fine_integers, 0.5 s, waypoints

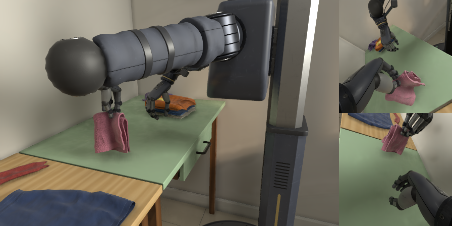R 350 -32 882, -7 -8 -99, 65 76 -10, 26, tips 15 26 124, 21 67 125, 5 67 126, -12 68 121, -27 70 109. L 416 192 953, 0 0 -100, 9 100 0, 3, tips 15 -36 124, 21 -54 125, 7 -55 126, -13 -47 122, -28 -49 109. Base. Camera -75 823 1201, 39 -87 -31, -92 -40 -4
34997,-3228,88212,-10728,-29094,1480,2589,1474,2631,12409,2110,6718,12546,451,6723,12550,-1237,6781,12131,-2729,7004,10942,41560,19237,95292,-1386,-31342,-8,322,1523,-3630,12368,2109,-5432,12545,665,-5471,12593,-1284,-4743,12198,-2755,-4878,10927,0,0,0

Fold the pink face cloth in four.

34994,-3229,88208,-10729,-29094,1482,2622,1459,2638,12411,2112,6690,12525,454,6717,12553,-1295,6779,12127,-2721,7011,10939,39707,21317,95524,-1176,-31344,-1888,0,2063,-7577,10066,1934,-3090,11333,514,-4044,11855,-1211,-4658,12204,-2744,-4934,10923,2,0,-3
